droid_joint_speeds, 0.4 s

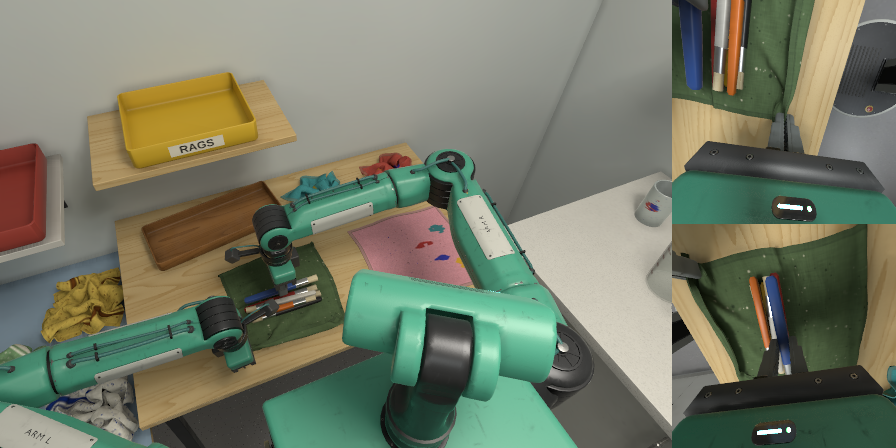R joints 94 14 -96 100 92 -84 -3, 513 43 59, 1 1 -100, 100 -1 1, 15. L joints 93 52 -104 139 73 -73 -2, 406 161 24, 17 -14 -98, -99 1 -17, 3. Torso joints 620. Base. Camera -68 157 921, 61 -27 -74, -39 -92 1

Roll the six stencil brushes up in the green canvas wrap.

[0.00, 0.00, 0.00, 0.02, 0.00, 0.00, 0.02, 0.91, 0.00, 0.00, 0.00, 0.00, 0.00, 0.00, 0.00, 0.97, 0.000, 0.000, 0.000, 0.000]
